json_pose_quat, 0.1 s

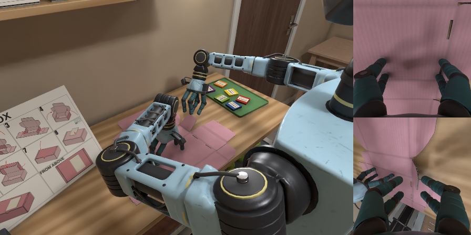R 560 -151 82, -22 45 -86, 1 -88 -47, 35, tips 18 -26 131, 19 26 131, -19 26 131, -19 -26 131. L 491 44 15, 0 0 -100, 1 100 0, 104, tips 19 61 131, 19 -59 131, -19 -60 132, -19 60 131. Base. Camera 7 426 659, 59 -52 -61, -66 -75 1
{"right": {"position": [0.560, -0.151, 0.082], "rotation": [0.239, -0.965, -0.032, 0.109], "gripper": 0.035, "thumb": [0.018, -0.026, 0.131], "index": [0.019, 0.026, 0.131], "middle": [-0.019, 0.026, 0.131], "ring": [-0.019, -0.026, 0.131]}, "left": {"position": [0.491, 0.044, 0.015], "rotation": [0.001, 0.003, 1.000, -0.001], "gripper": 0.104, "thumb": [0.019, 0.061, 0.131], "index": [0.019, -0.059, 0.131], "middle": [-0.019, -0.060, 0.132], "ring": [-0.019, 0.060, 0.131]}, "base": [0.000, 0.000, 0.000]}

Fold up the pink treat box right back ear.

{"right": {"position": [0.561, -0.153, 0.065], "rotation": [0.295, -0.949, -0.033, 0.107], "gripper": 0.022, "thumb": [0.018, -0.018, 0.130], "index": [0.019, 0.019, 0.130], "middle": [-0.019, 0.018, 0.130], "ring": [-0.019, -0.019, 0.130]}, "left": {"position": [0.491, 0.044, 0.008], "rotation": [-0.001, 0.003, 1.000, 0.000], "gripper": 0.103, "thumb": [0.019, 0.060, 0.132], "index": [0.019, -0.060, 0.131], "middle": [-0.019, -0.059, 0.131], "ring": [-0.019, 0.059, 0.131]}}
